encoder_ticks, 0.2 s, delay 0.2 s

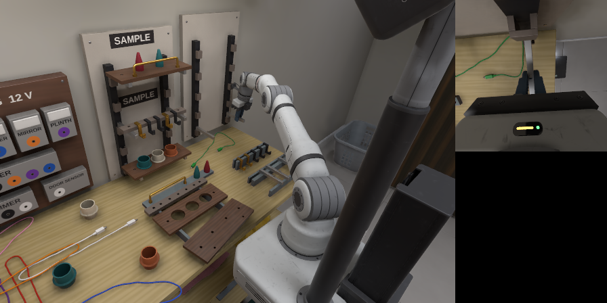R joints 31 68 37 6 67 -38, 745 -381 122, 17 1 -99, 9 -100 0, 11. Torso joints 537. Base. Camera -169 586 793, 59 -59 -55, -67 -74 8
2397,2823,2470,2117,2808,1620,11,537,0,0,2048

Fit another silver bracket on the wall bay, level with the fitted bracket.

2397,2832,2475,2118,2793,1618,0,537,0,0,2048
